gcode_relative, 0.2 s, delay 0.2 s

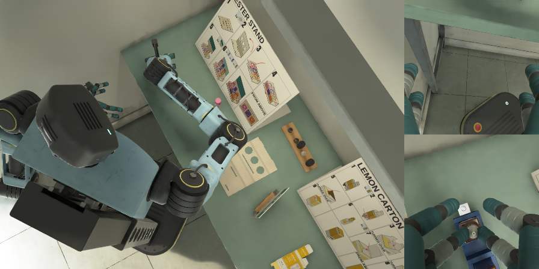R 478 78 901, 47 26 -84, 57 -82 7, 25, tips 19 -21 131, 19 20 131, -19 13 131, -19 -10 129. L 289 210 808, 55 -54 -64, -55 -81 21, 112, tips 19 66 131, 19 -66 131, -19 -66 131, -19 66 131. Base. Camera 5 -304 2177, 22 10 -97, 43 -90 0

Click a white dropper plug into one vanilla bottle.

T1 G91 G1 X-0.1 Y-0.5 Z6.0 A0.0 B0.0 C0.0 S24.2
T2 G91 G1 X-0.5 Y-0.1 Z0.2
